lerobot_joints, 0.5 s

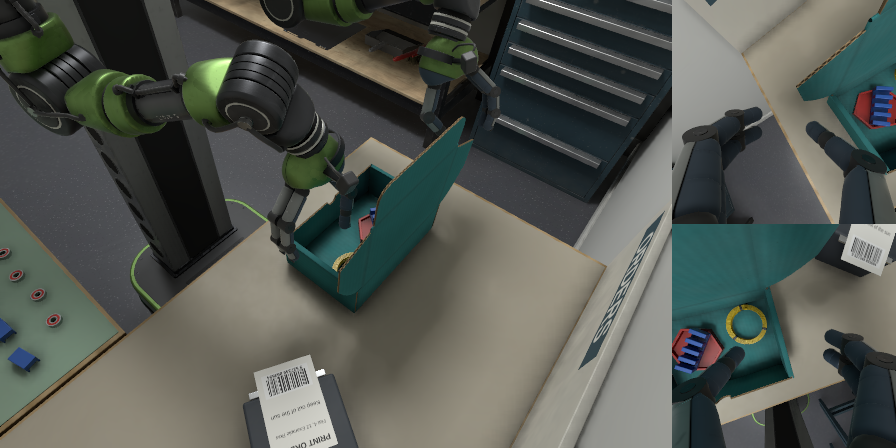R joints -17 5 107 21 -87 114, 530 -83 951, 23 -21 -95, -17 -97 18, 88, tips 0 -53 146, 12 52 147, -12 51 146. L joints 8 10 106 35 -112 47, 592 221 995, 55 -4 -83, -54 -78 -32, 48, tips 0 33 145, 12 -32 147, -12 -32 146. Torso joints 709. Base. Camera 787 -359 1447, -39 48 -78, 76 65 2
{"right_j1.pos": -16.8, "right_j2.pos": 5.2, "right_j3.pos": 107.3, "right_j4.pos": 21.0, "right_j5.pos": -86.9, "right_j6.pos": 113.9, "right_grip.pos": 70, "right_thumb_x.pos": 0.0, "right_thumb_y.pos": -53.1, "right_thumb_z.pos": 145.9, "right_index_x.pos": 11.5, "right_index_y.pos": 52.0, "right_index_z.pos": 146.6, "right_middle_x.pos": -11.5, "right_middle_y.pos": 51.5, "right_middle_z.pos": 146.4, "left_j1.pos": 8.5, "left_j2.pos": 10.3, "left_j3.pos": 105.6, "left_j4.pos": 35.1, "left_j5.pos": -111.6, "left_j6.pos": 46.9, "left_grip.pos": 38, "left_thumb_x.pos": 0.0, "left_thumb_y.pos": 33.1, "left_thumb_z.pos": 145.2, "left_index_x.pos": 11.5, "left_index_y.pos": -31.8, "left_index_z.pos": 147.0, "left_middle_x.pos": -11.5, "left_middle_y.pos": -31.6, "left_middle_z.pos": 146.4, "t1.pos": 708.9, "forward.pos": 0.0, "left.pos": 0.0, "turn_left.pos": 0.0}

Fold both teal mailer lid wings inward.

{"right_j1.pos": -7.9, "right_j2.pos": 9.0, "right_j3.pos": 106.0, "right_j4.pos": 31.0, "right_j5.pos": -102.8, "right_j6.pos": 86.2, "right_grip.pos": 70, "right_thumb_x.pos": 0.0, "right_thumb_y.pos": -53.4, "right_thumb_z.pos": 145.9, "right_index_x.pos": 11.5, "right_index_y.pos": 52.5, "right_index_z.pos": 146.5, "right_middle_x.pos": -11.5, "right_middle_y.pos": 51.5, "right_middle_z.pos": 146.3, "left_j1.pos": 8.5, "left_j2.pos": 10.3, "left_j3.pos": 105.6, "left_j4.pos": 35.1, "left_j5.pos": -111.6, "left_j6.pos": 46.9, "left_grip.pos": 38, "left_thumb_x.pos": 0.0, "left_thumb_y.pos": 32.8, "left_thumb_z.pos": 145.1, "left_index_x.pos": 11.5, "left_index_y.pos": -32.7, "left_index_z.pos": 146.7, "left_middle_x.pos": -11.5, "left_middle_y.pos": -31.7, "left_middle_z.pos": 146.4, "t1.pos": 708.9, "forward.pos": 0.0, "left.pos": 0.0, "turn_left.pos": 0.0}
